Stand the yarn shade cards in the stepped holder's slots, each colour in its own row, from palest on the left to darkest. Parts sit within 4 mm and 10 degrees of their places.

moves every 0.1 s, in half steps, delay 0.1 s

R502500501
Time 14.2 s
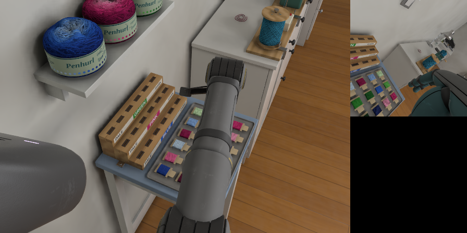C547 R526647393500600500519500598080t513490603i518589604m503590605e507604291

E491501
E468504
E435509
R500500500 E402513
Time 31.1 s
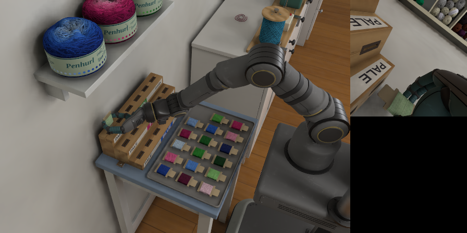C547 R449693422410518539460500408029t513519604i517561605m503561605e554627409

R501500502
R501504502503500501500
R500508500504498503500
R500510500t501514497i500492499
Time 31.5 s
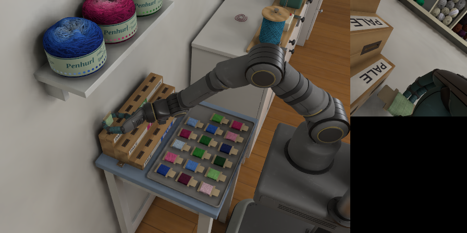C547 R449693422410518540460500408029t512519604i517560605m503561605e554627409

R500508500t501513497
R501506502t501512497
R501506502i500493499m500495499
R501506502t500511498
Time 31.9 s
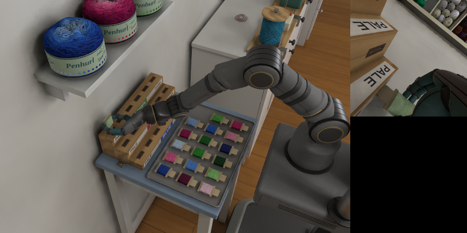C547 R449695422409517539461501408030t512518604i517560605m503561605e553628409

R501506502t500510498i500494498m500496499
hold
Rt501510498
R499502503t501511498
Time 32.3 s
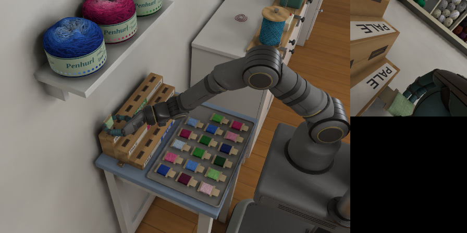C547 R449696422409517539461501408030t512518604i518561605m503561605e553629409

Rt501512498i500493499m500495499
Rt501513497
Ri500492498
Ri500492498
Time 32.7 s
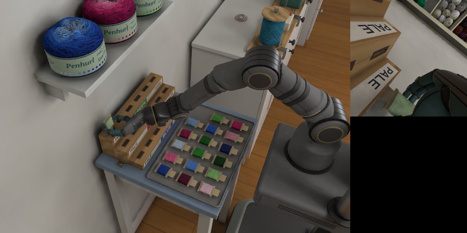C547 R449696422409517539461501408030t512519604i518561605m503561605e553629409

hold
R501498502
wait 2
R501504502
R501512502t501509498i500495499m500496499
R501514502t500503500i500498500m500499500
Rt500499500i500501500m500501500
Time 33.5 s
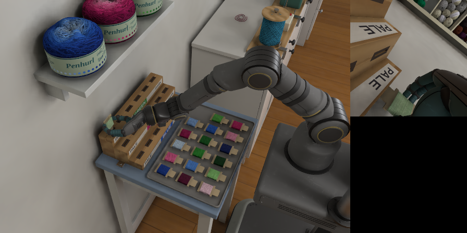C547 R449697422409517539461501408030t512518604i518561605m503561605e552630409

Rt500499500i500501500
R503500501t500498500i500502500m500502500
R510498497497500495500t500498500i500502500m500503500
R518494492495500487500t500497500i500503500m500503500
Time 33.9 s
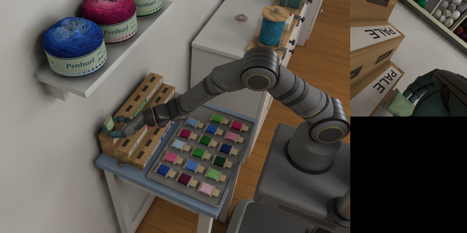C547 R449698422409517539461501408034t513516604i518563605m503563606e552630410

R533490486489498476500i500502500m500503500
R551490481483498466500t500498500
R572492476480496461500t500497500i500502500m500502500
R587498472480496456500
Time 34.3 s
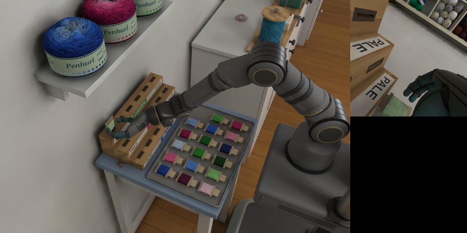C547 R455697419412532536462500408039t512514604i518565605m503566606e559623409

R598504471480494456500
R601508472482494455500
R601512472482494455500
R601516472481494453500
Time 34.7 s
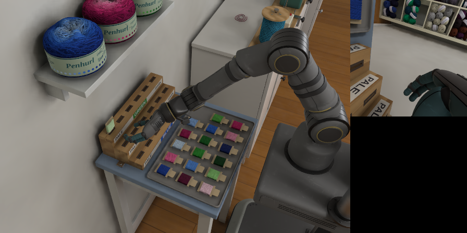C547 R469698415421553530464499407043t512511604i518567605m503567606e567616409

R599518473481496453500
R599522473481498453500
R597524474481498453500
R597526473481500453500
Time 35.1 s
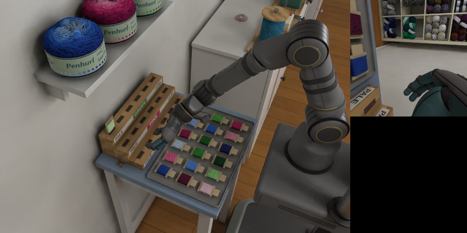C547 R488703409439577520466498406043t512511604i518567605m503567606e578610408

R597528474481502453500
R597530473481504453500
R595532473481506453500
R593534474481506453500
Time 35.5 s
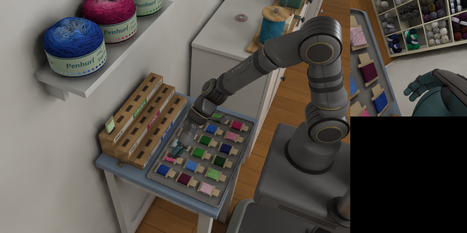C547 R505708404461591512464497407043t512511604i518567605m503567606e582608407

R592536476482506455500
R590540477480506456500
R582540480480506456500
R570540482480506456500
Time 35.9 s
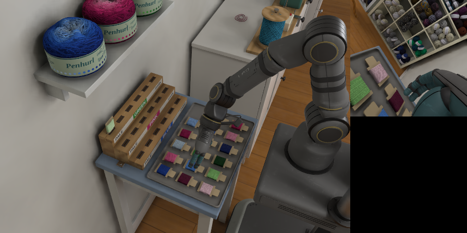C547 R521714399486599502460497408043t512511604i518567605m503567606e582608407

R551536488483504461500
R533532493485502469500
hold
R507510501495500491500
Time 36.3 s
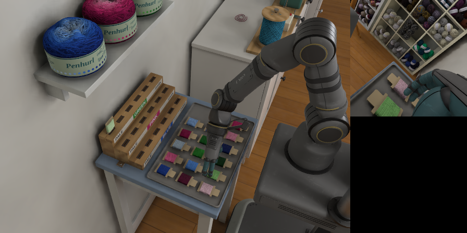C547 R530720397505600494457497410043t512511604i518567605m503567606e578610408

hold
hold
hold
R497514499
R494528497t500504500i500497500m500496499
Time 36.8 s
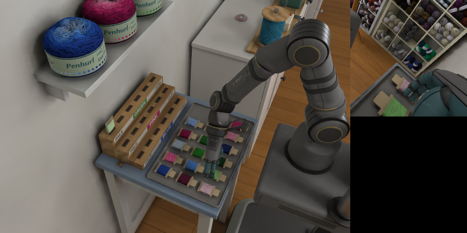C547 R531721397509599492457496410043t512511604i518567605m503567606e575611409

R494536497t500506500i500495500m500494499
R497532499
R500522500t500505500i500496500m500495500
Rt500501500i500499500m501500500
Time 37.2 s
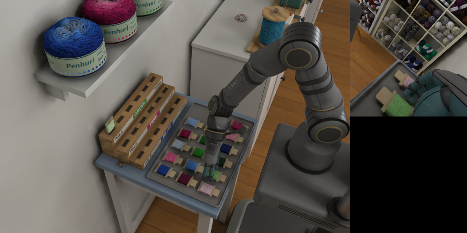C547 R530726396509599492457496410034t512516605i518563605m503562605e571613409

Rt500506499i500497500m500499500
Rt501512497i500493498m500497499
R500496500503500505500t501516496i499491498m500495499
R498486501507502512500
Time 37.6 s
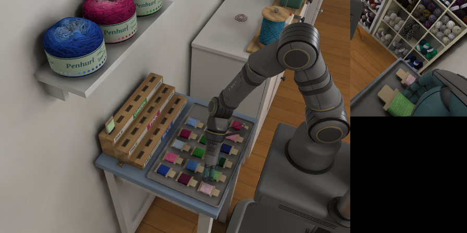C547 R530727396509599493457497410030t513518604i518561605m503561605e571614409

R490466506511502524500t501515497i499490498m500494499
R478448514516504532500i500490498
R461436524519504538500t501510498i500493499m500496499
R443430534521506541500
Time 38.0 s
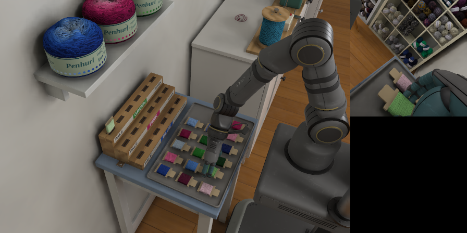C547 R527720398492600501456497410030t513518604i518560605m503561605e580609408

R426426543522506543500t501510498
R413426548522508543500
R404430553522508543500
R399436553523508542500
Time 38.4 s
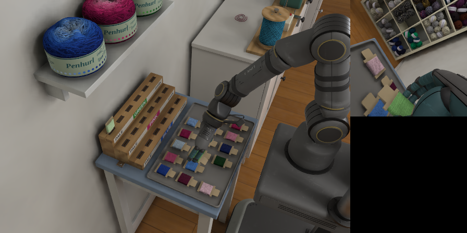C547 R514709405472595512453497412030t513518604i517561605m503561605e587607407

R398440554523506542500t500512498i500492499
R395444554523504542500t500513497i500491498m500495498
R395450554523502542500t501515497i500490498
R395454554525500541500i500491498
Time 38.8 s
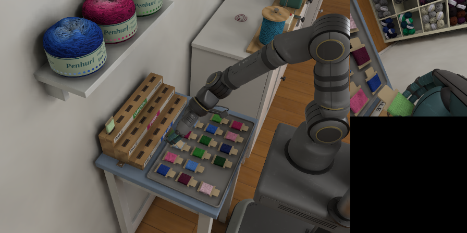C547 R497699414451583525451497413030t512518604i518560605m503561605e586607407

R395460554525498541500t501514497
R393466555523494542500
R393474555523492542500
R393482555524492544500e425540514
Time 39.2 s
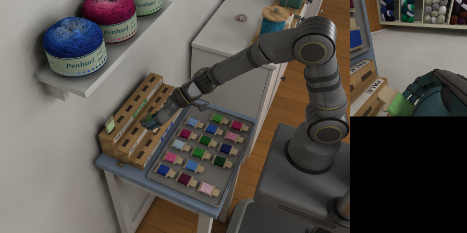C547 R478692423433566534453498412029t512518604i518560605m503561605e579610409

R400492551522492545500e423548513
R411504545522492545500
R429516537522494545500t501513497i499492498m501496499
R446522530522494543500
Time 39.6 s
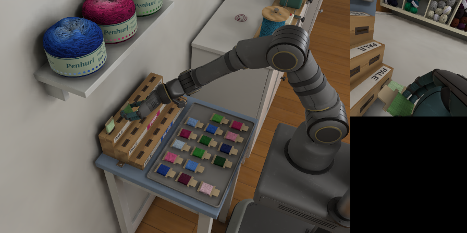C547 R460690432416539538459499409030t512518604i518560605m503561605e563619413

R465524519519496538500
R480520513514498529500
R492512507508500518500t501511498i500493499m500496499
Rt501509498i500495499m500497499
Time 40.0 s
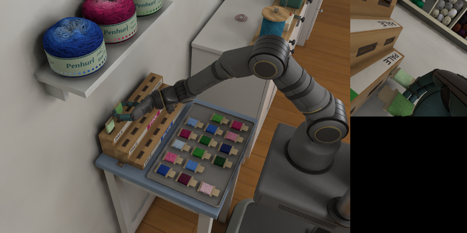C547 R455693434410520539460500408030t512518604i517560605m504561605e557626415

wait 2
R500500500i500494499
Rt501510498m500496499
Ri500493499
hold
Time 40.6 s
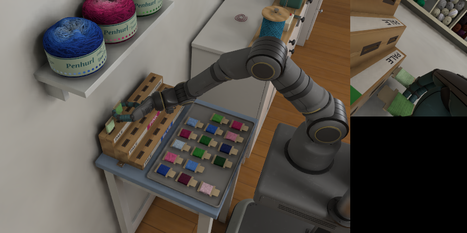C547 R455693434410518539460500408030t513518604i518561605m504561605e556626415

R500502500
R500506500
R498508501
R499506503
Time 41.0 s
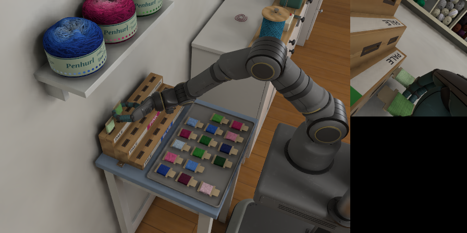C547 R455694434410519539460500408030t513518604i518560605m503561605e556627415

R501506502
R501506502
R501508502
R501508502
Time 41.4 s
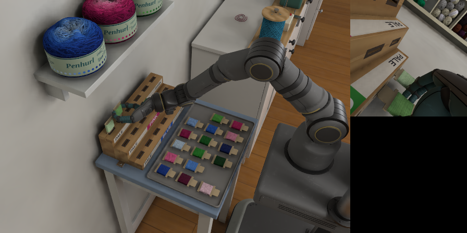C547 R455695434410518539460500408030t513518604i518560605m503561605e555627415

hold
R500502500
hold
hold
